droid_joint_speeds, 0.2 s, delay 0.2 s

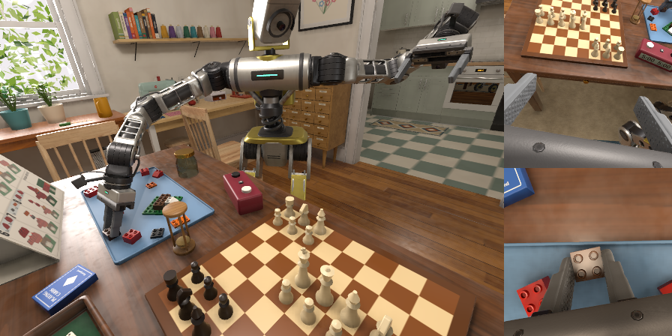R joints 65 46 -77 70 -125 63 54, 599 -359 26, 39 -16 -91, -39 -92 0, 30. L joints 102 126 -71 115 -46 80 -45, 266 434 352, 62 -50 -61, -65 -76 -4, 110. Torso joints 360. Base. Camera 986 155 428, -87 -23 -43, -23 97 -6

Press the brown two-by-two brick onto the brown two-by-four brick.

[-0.08, 0.54, 0.01, 1.03, 0.03, 0.05, -0.08, 0.81, 0.00, 0.00, 0.00, 0.00, 0.00, 0.00, 0.00, 0.00, 0.000, 0.000, 0.000, 0.00]
